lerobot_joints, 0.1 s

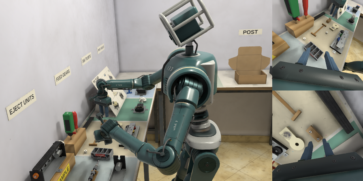R joints 50 34 -42 70 -128 97 -38, 547 -309 67, -1 0 -100, 84 -54 0, 33. L joints 24 51 -35 114 -100 54 -31, 448 132 135, 31 -71 -63, -91 -41 1, 49. Torso joints 486. Base. Camera 141 1297 780, 11 -94 -32, -99 -10 -6
{"right_j1.pos": 49.7, "right_j2.pos": 34.3, "right_j3.pos": -42.1, "right_j4.pos": 70.1, "right_j5.pos": -128.1, "right_j6.pos": 97.2, "right_j7.pos": -37.8, "right_grip.pos": 30, "left_j1.pos": 23.6, "left_j2.pos": 50.9, "left_j3.pos": -35.3, "left_j4.pos": 113.7, "left_j5.pos": -100.2, "left_j6.pos": 53.5, "left_j7.pos": -31.0, "left_grip.pos": 44, "t1.pos": 485.8, "forward.pos": 0.0, "left.pos": 0.0, "turn_left.pos": 0.0}

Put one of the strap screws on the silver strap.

{"right_j1.pos": 49.6, "right_j2.pos": 33.9, "right_j3.pos": -42.4, "right_j4.pos": 69.0, "right_j5.pos": -128.3, "right_j6.pos": 96.3, "right_j7.pos": -38.2, "right_grip.pos": 22, "left_j1.pos": 23.6, "left_j2.pos": 50.9, "left_j3.pos": -35.3, "left_j4.pos": 113.7, "left_j5.pos": -100.1, "left_j6.pos": 53.5, "left_j7.pos": -31.0, "left_grip.pos": 44, "t1.pos": 485.8, "forward.pos": -0.1, "left.pos": -0.1, "turn_left.pos": 0.0}
